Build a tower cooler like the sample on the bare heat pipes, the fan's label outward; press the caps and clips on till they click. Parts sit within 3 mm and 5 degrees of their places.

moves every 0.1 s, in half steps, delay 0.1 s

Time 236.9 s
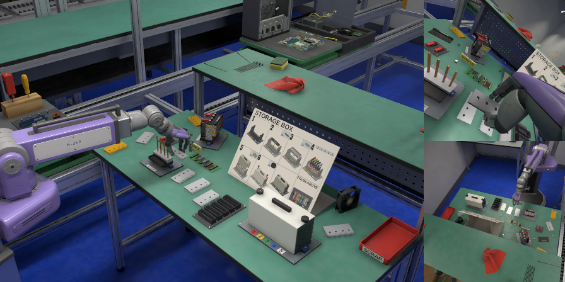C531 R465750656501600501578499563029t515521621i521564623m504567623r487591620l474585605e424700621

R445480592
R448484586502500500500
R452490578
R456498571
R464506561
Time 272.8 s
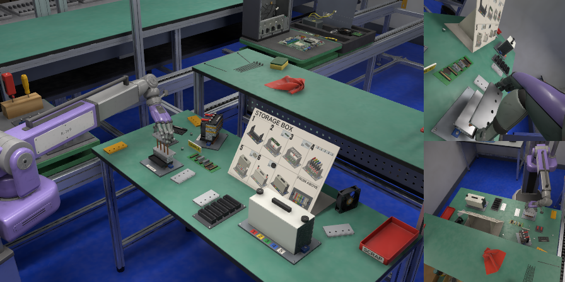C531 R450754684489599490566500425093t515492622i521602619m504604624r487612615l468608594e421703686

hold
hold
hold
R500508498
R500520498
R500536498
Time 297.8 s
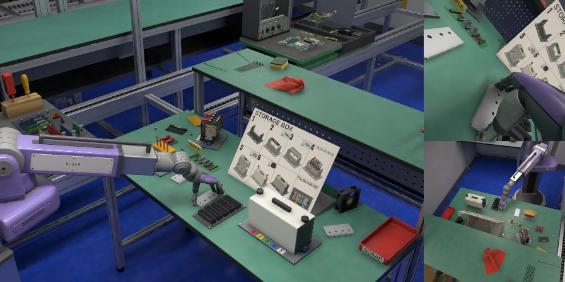C531 R496786621508599489573501568093t515489622i521601620m504606622r486611616l471601599e451729598

hold
R500498500
R500490500
R500480500r500502500l500502499
R500474498
R500472498r500502499
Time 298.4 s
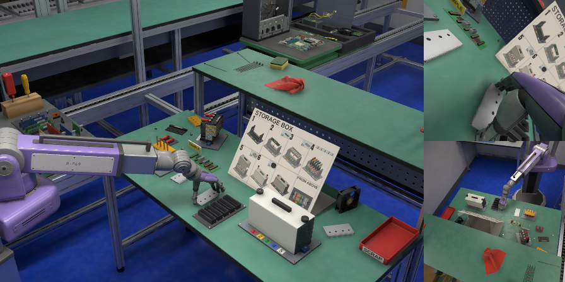C531 R496783621508599489573501568093t514490622i521601620m504603623r486614615l470604597e451727597

R500472500t500508502i500493502r500504498l500502499
R500482500
Rr500502499
hold
hold
R491488513500510500500
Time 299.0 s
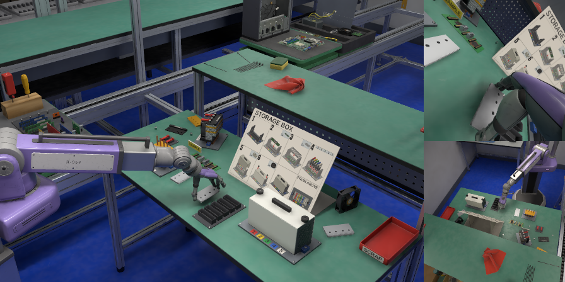C531 R496780621508599489573501568093t514490622i522601620m504603623r486617613l470605596e450724597

R480478526500520498500
R467468541500530498500
R463462549500536498500
R460458554500540500500
R459460556500540500500
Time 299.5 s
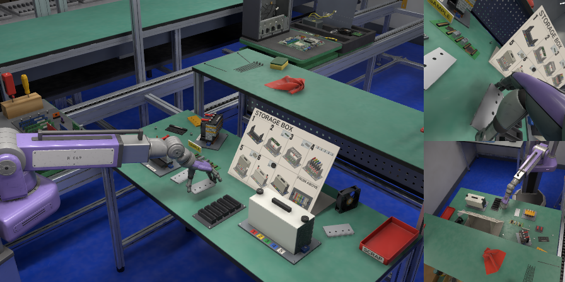C531 R491774628507599488585501553093t514490622i522601620m504603623r486617613l470605596e443719607

R460460555500540500500
R460460554500540500500
R460458554500540500500
R458460554500540500500
R460460555500540500500
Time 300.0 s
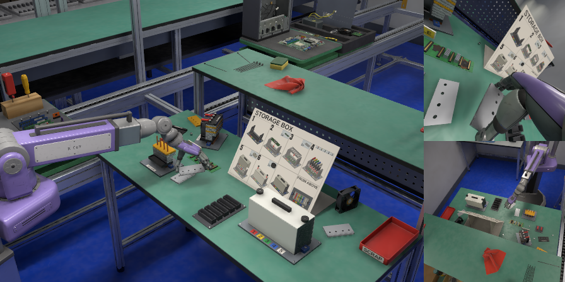C531 R479763644502599486598501517093t514490622i522601620m504603623r486617613l470605596e430709630

R460460555500540500500
R460458554498540500500
R460458554499540502500
R460458554500540502500
R460460554500540500500
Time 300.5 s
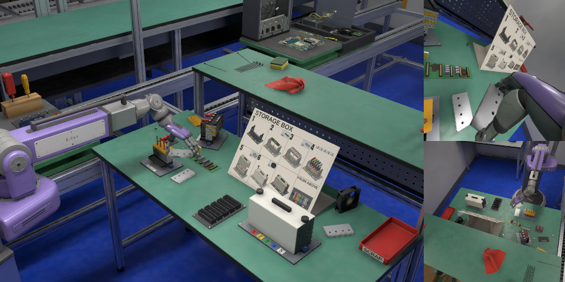C531 R470754656497599485599500485093t514490622i522601620m504603623r486617613l470605596e425703647

R461460551500540500500
R462460553499540502500
R461464551499540502500
R461468551500538502500
R465478548500536502500
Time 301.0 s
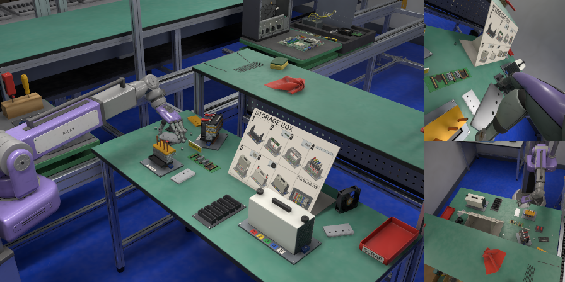C531 R460744670493599487588500452093t514490622i522601620m504603623r486617613l470605596e422694667

R468486543500532502500
R471502538500530502500
R473516534500526502500
R480532528500520502500
R486544518500514502500
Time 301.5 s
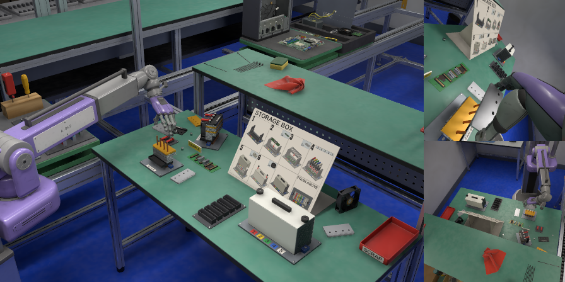C531 R452743682489599490569500428093t514490622i522601620m504603623r486617613l470605596e421695685

R493542506
R498532500500502500500
R500516498
hold
hold
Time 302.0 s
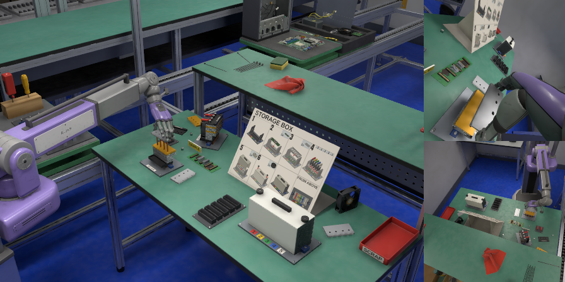C531 R450752684488599490566500425093t514490622i522601620m504603623r486617613l470605596e421701686

hold
hold
hold
R501496496
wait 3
R502506500502502500500
R504512501
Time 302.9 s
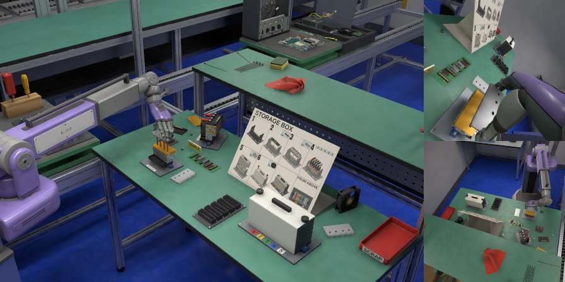C531 R451752684488599490566501425093t514490622i522601620m504603623r486617613l470605596e422701686

R502514500502502500500
R502512500
R500510498
R501510498
hold
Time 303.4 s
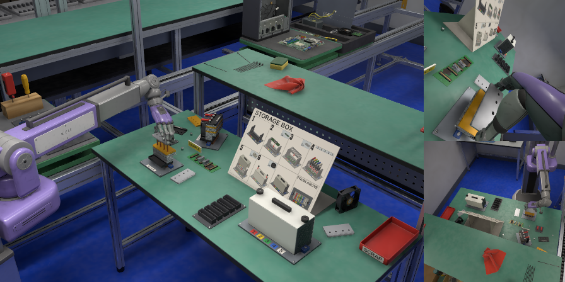C531 R451755684488599491565501424093t514490622i522601620m504603623r486617613l470605596e422704686

hold
R500498498
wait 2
R500510498
R500524498
R500538498
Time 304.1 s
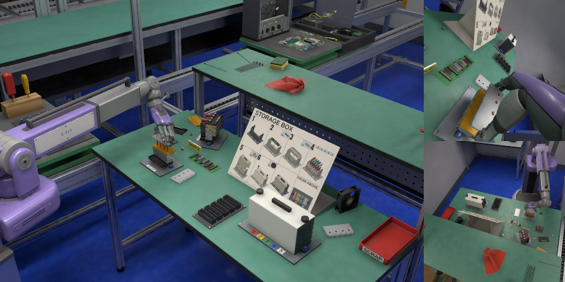C531 R451757684488599491565501424093t514490622i522601620m504603623r486617613l470605596e422705686

R500540498
R500536498
R500524498
hold
R501502496
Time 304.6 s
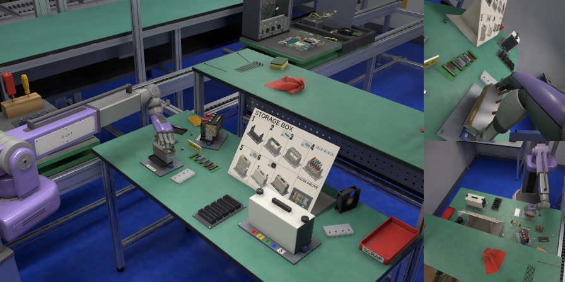C531 R451766684488599491565501424093t514490622i522601620m504603623r486617613l470605596e422713687

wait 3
R500500498t500504501i500497501
Rt500501500i500501500
R500498500t500499500m500501500r500501500
Rt500499500r500501499l500501499
R500498498t500499499i500501500m500502500r500502499l500502499
Rt500499499m500502500r500502498l500502498
Rt500495497i500505498m500506498r500505496l500505496
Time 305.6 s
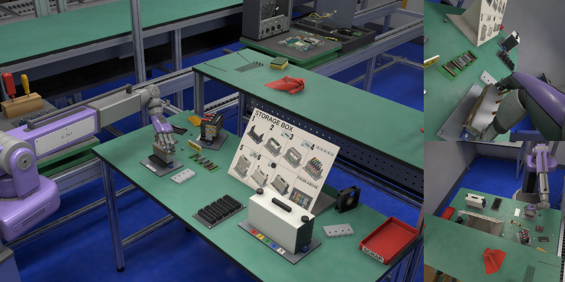C531 R451766684488599491565501424093t514488621i522603619m504604623r486619612l470607595e422713686

Rt500495497i500507496m500507497r501502498l501503498
Rt501497498i500505497r501499500l501500500
Rr501496502l501498502
Rt501501500i499501499r501496503
Rr501496503
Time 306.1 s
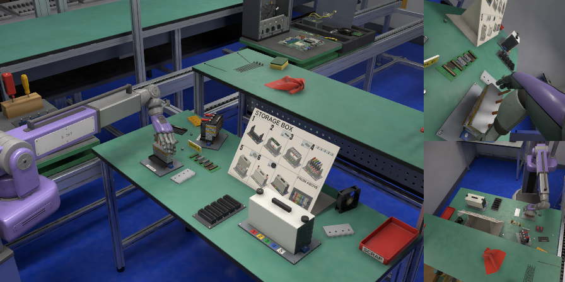C531 R451766684488599491565501424093t515483618i522609616m504611620r487619611l471608594e422713686

Rr500496502
R498496500r500497502
R498482500r500497502
R498462499r500497502
R500442498
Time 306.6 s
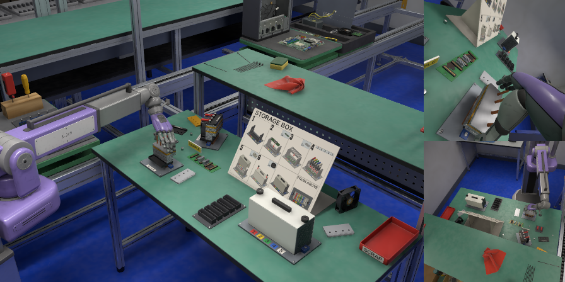C531 R451764685488599491565501424093t515484618i521610616m504611620r488613615l471608594e422712687

R500430498
R501434498
R500446498
R500466498
R500484498
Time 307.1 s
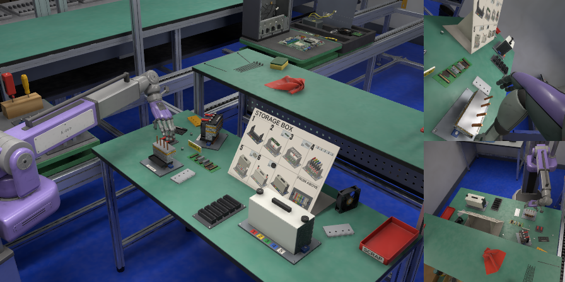C531 R451749685488599491565501424093t515484618i521610616m504611620r488612616l471608594e422699687

hold
hold
hold
B500498500
B501492500
B501484500
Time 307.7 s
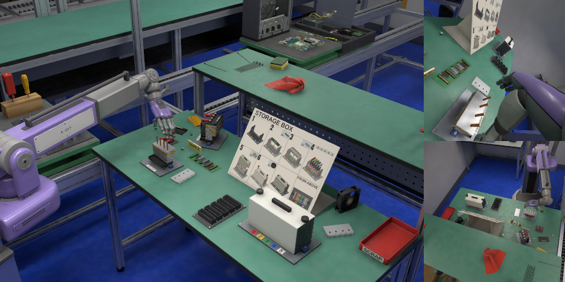C531 R451748684488599491565501424093t515484618i521610616m504611620r488612616l471608594e423698686

B502474500
B502466500
B503458500
B503451500
B504444500
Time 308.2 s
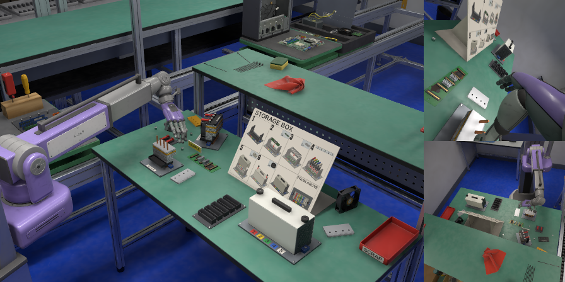C531 R468748675488599491565501424093t515484618i521610616m504611620r488612616l471608594e440698677

B504440500
B504435501
B504431501
B505429500
B505429500
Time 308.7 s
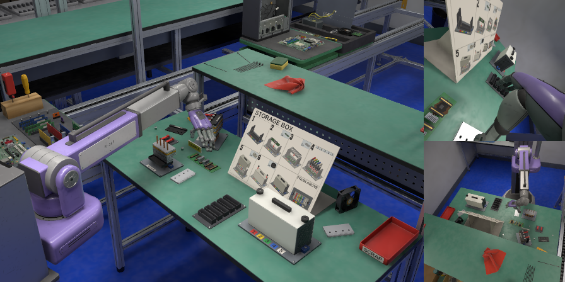C531 R495748660488599491565501424093t515484618i521610616m504611620r488612616l471608594e463698663

B505428500
B504429500
B504432500
B504436500
B504440500
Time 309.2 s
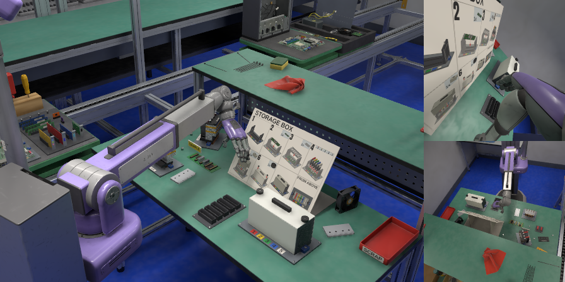C531 R531748640488599491565501424093t515484618i521610616m504611620r488612616l471608594e502698642

B504445500
B503451501
B503458501
B502467500
B502475500
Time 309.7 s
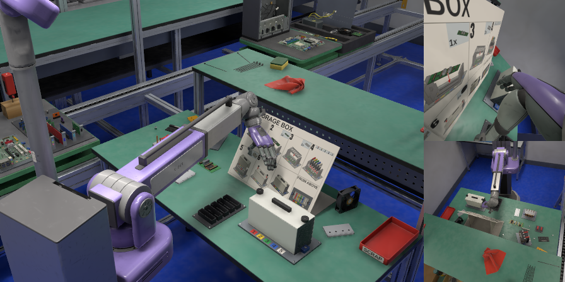C531 R551748628488599491565501424093t515484618i521610616m504611620r488612616l471608594e520698631

B501484500
B500492500
hold
hold
hold
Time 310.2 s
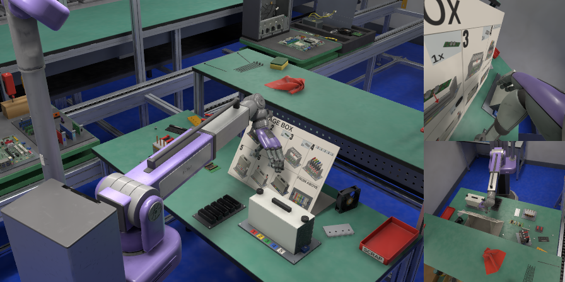C531 R556748626488599491565501424093t515484618i521610616m504611620r488612616l471608594e527698628

hold
R518490483500492500500i500497501m500498501r500498501l501497502
R537482468500482500500t500501501m500498500r500497501
R557482450500474500500t500504502i500496502m500497501r500498501l500498501
R567488440502468500500t500500501i500499501m500499501
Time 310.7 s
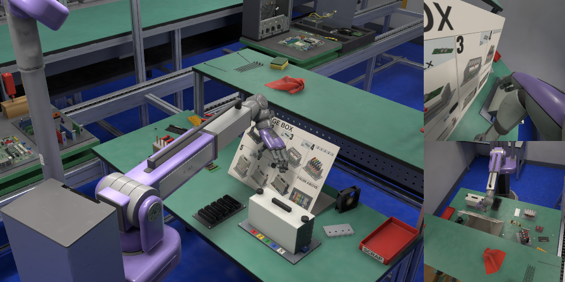C531 R562746620489599490573501431093t515486619i521607617m504609620r488609617l472605596e530696621

R578494433502464500500t499500500m501500500
R581498430500462498500t500500501m501500500
R583500427500462498500t500501500m500499500
R584502425500460498500m499500500
R586502424502458500500
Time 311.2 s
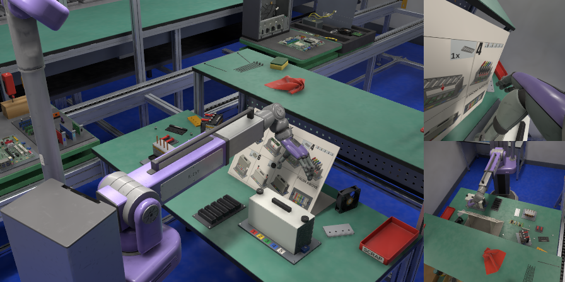C531 R582746603492599487591502459093t515487620i521607617m504609621r488609617l471605596e541695599

R586504426501460498500
R585508427501460498500
R583516429501462498500
R576528433501464498500
R571542439500466498500
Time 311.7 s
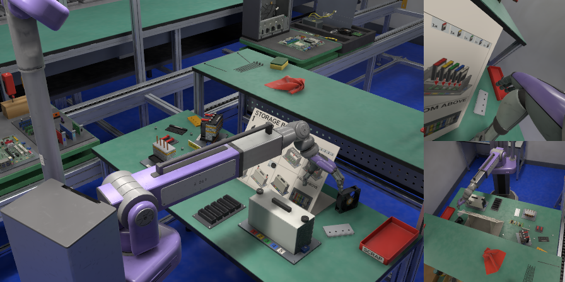C531 R601748587497599486599502489093t515487620i521607617m504609621r488609617l471605596e553697581

R559556448500472498500
R547566459502478500500
R533574469502484500500
R525576477500488500500
R515574486500492498500
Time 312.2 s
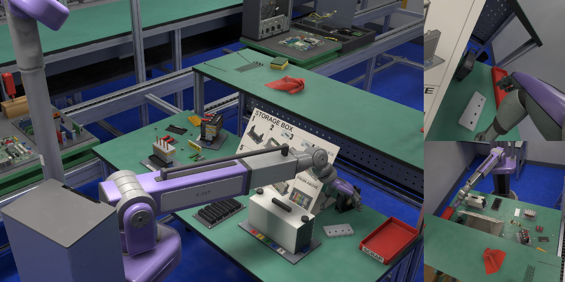C531 R614766575500599486599502511093t515487620i521607617m504609621r488609617l471605596e565713564

R508570490
R503554495
R501534498
R500518498
hold
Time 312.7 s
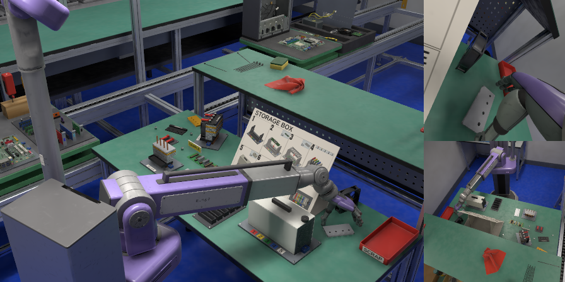C531 R616779574501599486599501512093t515487620i521607617m504609621r488609617l471605596e566723563

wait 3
R498498500
hold
R498498500500498500500
hold
hold
R498514500500496500500
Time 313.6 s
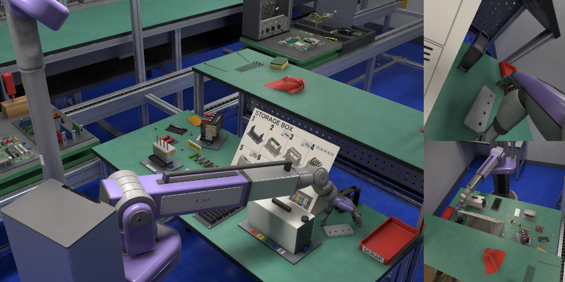C531 R616779574501599486599501513093t515487620i521607617m504609621r488609617l471605596e566723563

R498528500502494500500
R498532500502494500500
R498526500
R498520500500498500500
R500518500
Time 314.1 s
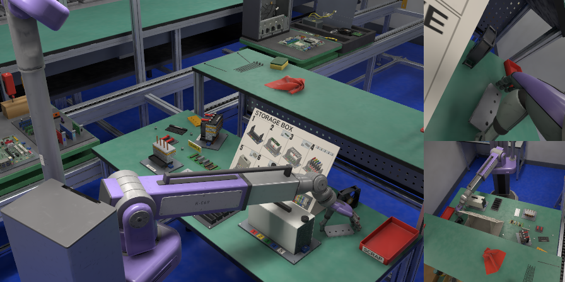C531 R615785574501599487599501517093t515487620i521607617m504609621r488609617l471605596e566729562

R500510498
hold
Rt500500501
hold
Rm501499501
Rt500502501i500496502m500497502r500497502l500497502
Rt500505501i500494502m500495502r500496502l500496503
Rm500494501r500495502l500496503
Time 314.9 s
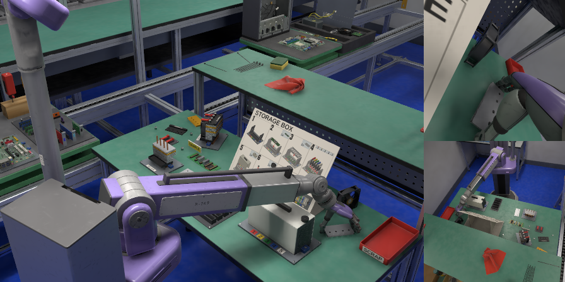C531 R615786574501599487599501517093t515487621i521605618m504609622r488608618l471603597e566730562

Ri500501500m500493501r500496501
hold
Rm500496501
Rt500505501
hold
hold
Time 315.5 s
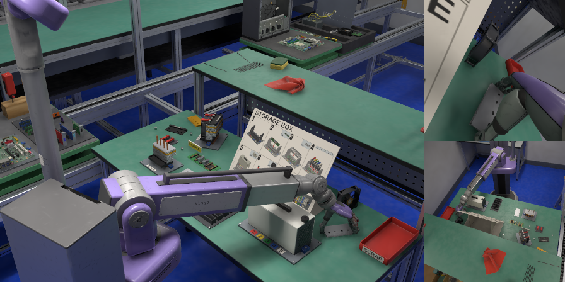C531 R615786574501599486599502517093t515488621i521604619m504606622r488603620l471600599e566730562

Rt500502501i500498501m501500500
Rt500507502i500495502m500499501
Rt500513502i500493502m500497500
Rt500515503i500494502m500497501r500497500l500498501
Rm500496501
hold
Rt500515502l500499501
Rr500499500
Rl500504498
Rt500515503r499506498l499502499
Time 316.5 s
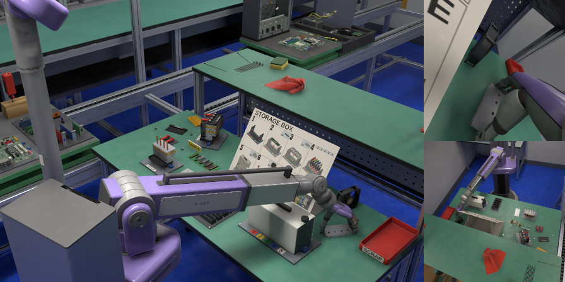C531 R615786574501599486599501517093t515489622i521601620m504605622r488600620l472598600e566730562

Rt500512502i500495501l499502499
Rr499506498l499502499
Rr499506498
Rr500505498
Rr500504498l500502499
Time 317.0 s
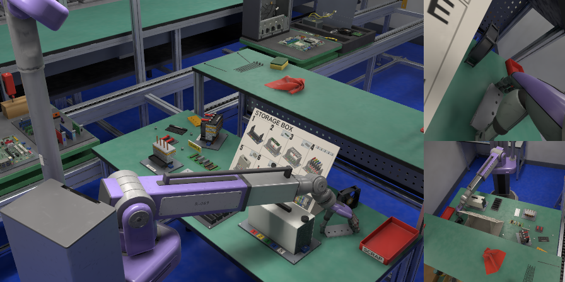C531 R615786574501599486599501517093t515489622i521601620m504605622r486608617l470602598e566730562

hold
hold
hold
R501498498
R501490498
R500480500l499502499
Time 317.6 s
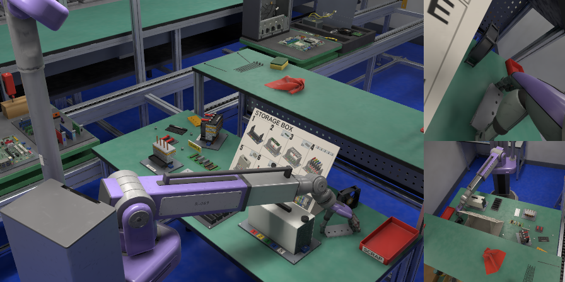C531 R615786574501599486599501517093t515491622i521602619m504604623r486612615l470603597e566729562

R498472500t500509502i500493502r500499501
R498470500
R500474498r500500501l500502499
R500482498t501509501r500502499
Rr500503499
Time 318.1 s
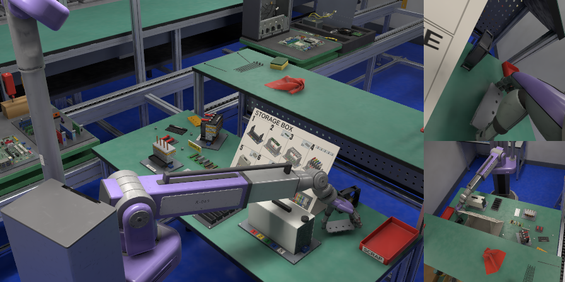C531 R615780574501599487599501517093t515491622i522602619m504603623r486611616l470606596e566724562

hold
hold
R500476500
R500452500
R500430498
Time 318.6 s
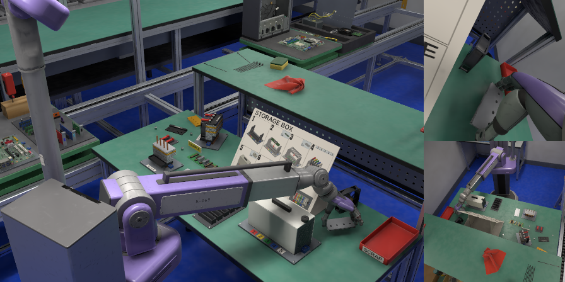C531 R615775574501599487599501517093t515491622i522602619m504603623r486614615l470606595e566721562

R500418498
R500412498
R498412500
R500412500
R500412498
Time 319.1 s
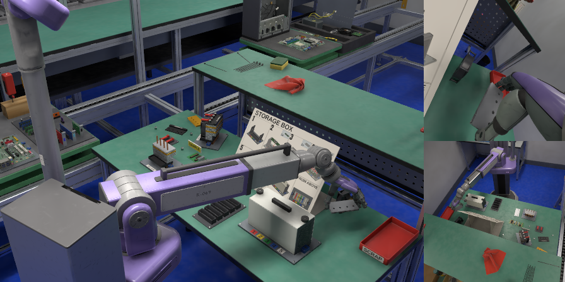C531 R615754574501599487599501517093t515491622i522602619m504603623r486614615l470606595e565703562

R500412498
R500414498
R500416500
R500426500
R500440500
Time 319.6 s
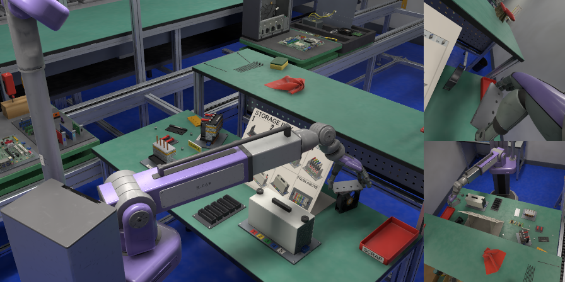C531 R616733574501599487599501517093t515491622i522602619m504603623r486614615l470606595e566685562

R500458498
R500476498
R498490499
hold
hold
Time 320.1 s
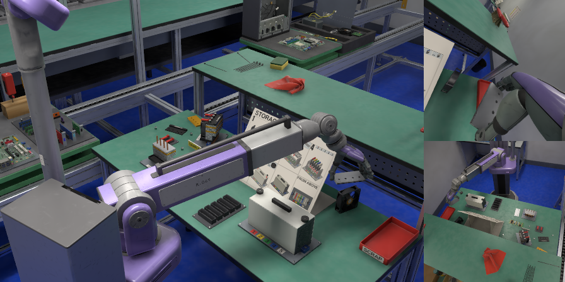C531 R616727574501599487599501517093t515491622i522602619m504603623r486614615l470606595e566680562

hold
B500502500
B502507500
B504515500
B506524500
B508532500
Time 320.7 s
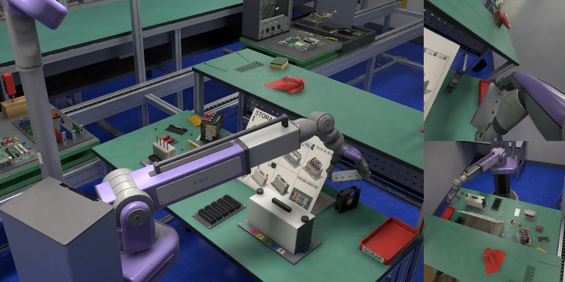C531 R612728578501599487599501517093t515491622i522602619m504603623r486614615l470606595e561680566

B510540500
B511546500
B513552501
B514557501
B516562500
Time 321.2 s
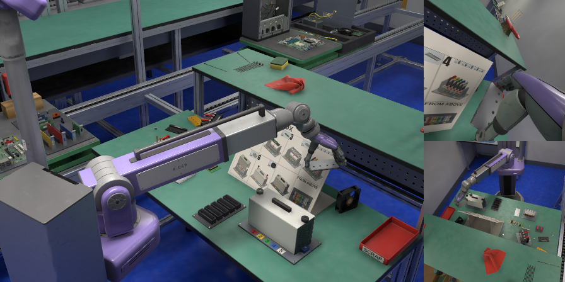C531 R596728595501599487599501517093t515491622i522602619m504603623r486614615l470606595e548680581

R498498500 B516566500
B517568500
B517569500
B518571500
B517569501
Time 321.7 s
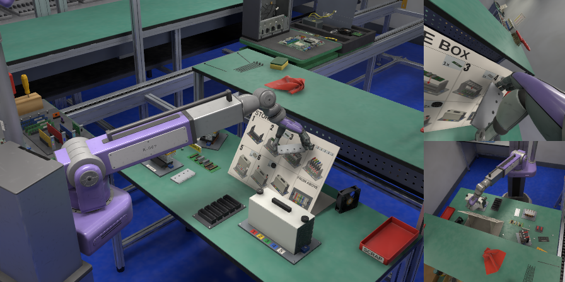C531 R571728622501599486599501517093t515491622i522602619m504603623r486614615l470606595e524680607

B517569501
B516566500
B516562500
B515558500
B513553501
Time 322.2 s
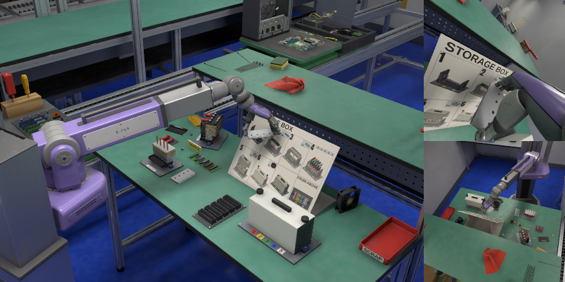C531 R544728651501599486598501517093t515491622i522602619m504603623r486614615l470606595e494680639

B511547500
B510540500
B508533500
B506526501
B504518500
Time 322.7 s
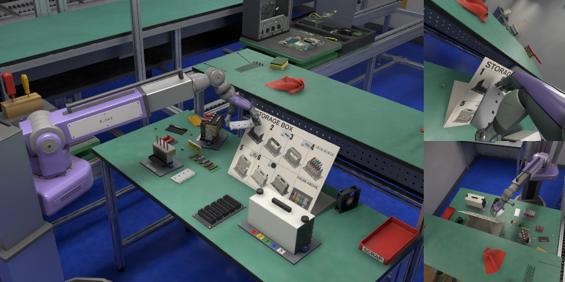C531 R529728667501599486598501517093t515491622i522602619m504603623r486614615l470606595e480680654

B503509500
hold
hold
hold
hold
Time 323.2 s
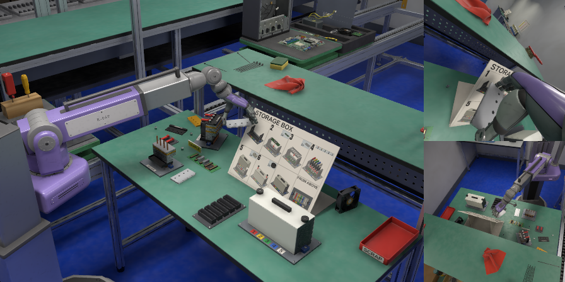C531 R528728668501599487598501517093t515491622i522602619m504603623r486614615l470606595e478680655

R494498500500502500500
R474504504500510500500
R449512509500520500500
R420520516500530500500
R400524519498536500500
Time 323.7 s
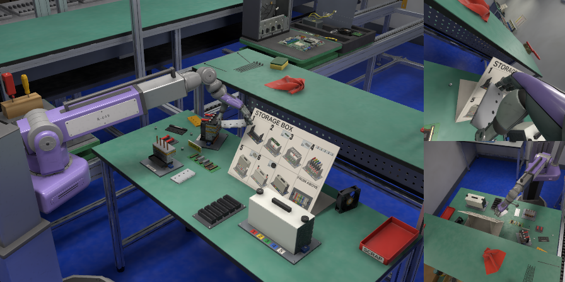C531 R521729670500599487600501508093t515491622i522602619m504603623r486614615l470606595e474681658

R391526519498540500500
R389526520498542500500
R389526520500542502500
R390528522500542502500
R391528519499542502500
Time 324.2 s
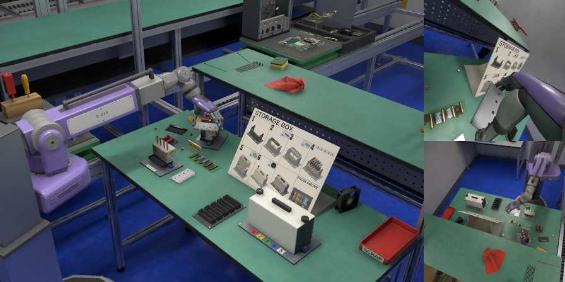C531 R492737676495599487595501470093t515491622i522602619m504603623r486614615l470606595e447689671

R392528521499542502500
R394526521499540502500
R398526520499538502500
R405526516501536504500
R411528516501534504500
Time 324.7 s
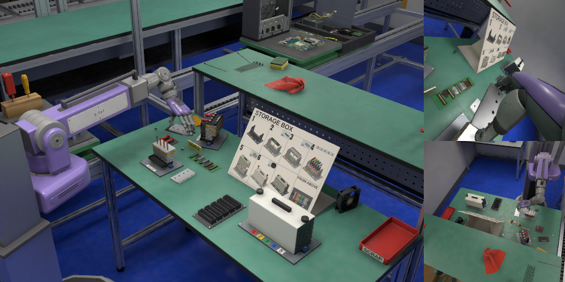C531 R468743681491599489581500442093t515491622i522602619m504603623r486614615l470606595e433693680

R423528513501530504500
R433528513499526502500
R451524508499518502500
R470520505499512502500
R486512502
